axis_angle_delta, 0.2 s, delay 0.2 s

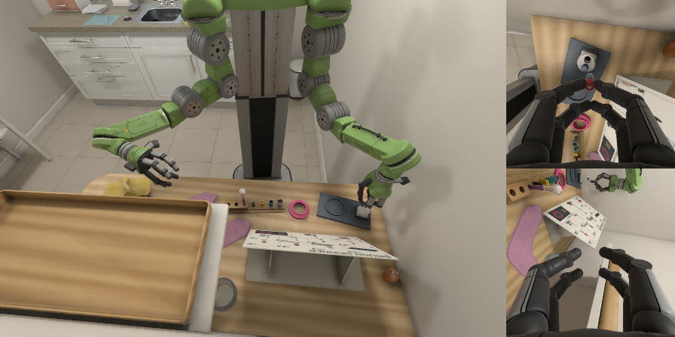R 474 -328 1107, 46 85 -25, -2 29 96, 25, tips 18 -21 146, 18 21 147, -18 20 147, -18 -21 146. L 514 347 957, 0 0 -100, 100 -3 0, 8, tips 18 11 146, 18 -13 146, -18 -5 144, -18 6 144. Base. Camera 895 -57 1706, -59 -1 -81, 3 100 -3

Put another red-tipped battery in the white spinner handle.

right position: 0.0 0.0 0.0; gripper: 2.5; thumb: 0.0 0.1 0.0; index: 0.0 0.1 0.0; middle: 0.0 0.0 0.0; ring: 0.0 0.1 0.0
left position: -0.5 2.7 -1.5; rotation: 0.14 0.11 -0.98 1.8; gripper: 0.0; thumb: 0.1 -0.9 -0.4; index: 0.0 1.3 -0.5; middle: 0.0 0.6 -0.3; ring: 0.0 -0.6 -0.3
base: 0.0 0.0 0.0
